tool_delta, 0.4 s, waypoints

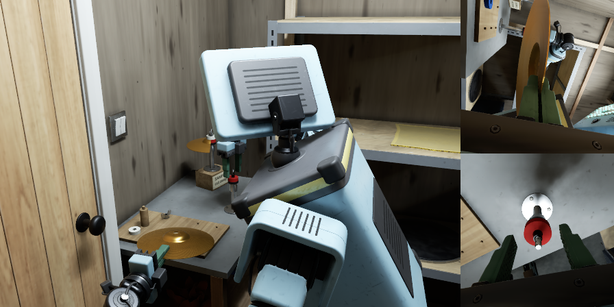R -2 574 1439, 0 100 1, 61 -1 79, 56. L -172 577 925, 31 -7 95, -3 -100 -7, 1. Base. Camera 726, -1 33 94, 100 2 0

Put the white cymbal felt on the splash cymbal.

R521451454500500509500 L500500500499500500499 B500500500
